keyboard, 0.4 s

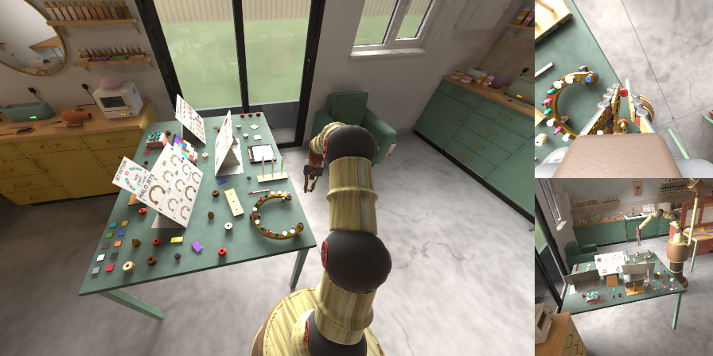R 224 791 692, 0 100 1, 97 0 -25, 16. Base. Camera 950, 0 72 70, 100 0 0

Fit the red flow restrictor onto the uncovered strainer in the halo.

> x5 B 51 94 -6.3
